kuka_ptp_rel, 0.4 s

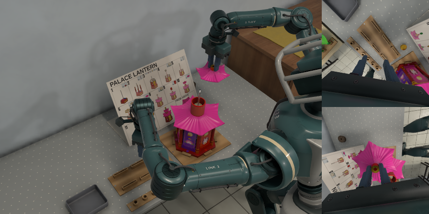R joints 129 14 -113 76 -51 90 -33, 480 -56 321, 0 -1 -100, -100 5 0, 22. L joints 116 67 -113 102 100 -89 -120, 441 362 174, 0 0 -100, 46 -89 -1, 47. Torso joints 323. Base. Camera -202 918 1175, 52 -52 -68, -69 -72 2

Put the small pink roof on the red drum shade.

R: PTP_REL {A1 2.35, A2 -14.54, A3 3.52, A4 -11.51, A5 5.29, A6 3.52, A7 10.08}
R: GRIP(0.0)
L: PTP_REL {A1 0.09, A2 -0.08, A3 0.05, A4 -0.06, A5 0.08, A6 -0.14, A7 0.02}
SET_torso({t1 -1.0})
